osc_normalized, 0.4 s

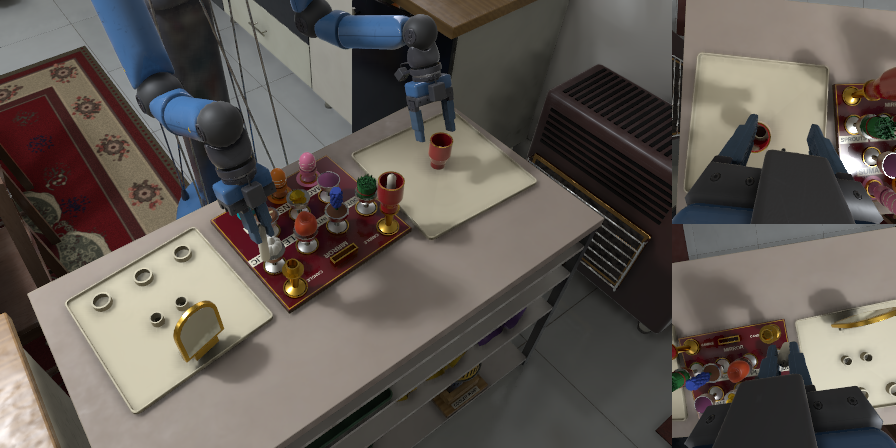R 610 -231 212, 35 0 -94, 0 -100 0, 17. L 569 273 153, 46 -11 -88, -21 -98 1, 72. Base. Camera 1229 -520 1029, -51 38 -77, 62 78 -2

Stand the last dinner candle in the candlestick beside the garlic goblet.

[0.131, 0.227, -0.060, 0.000, 0.000, 0.000, 0.79, -0.085, 0.252, -0.159, 0.007, 0.006, -0.067, -0.52, 0.000, 0.000, 0.000]
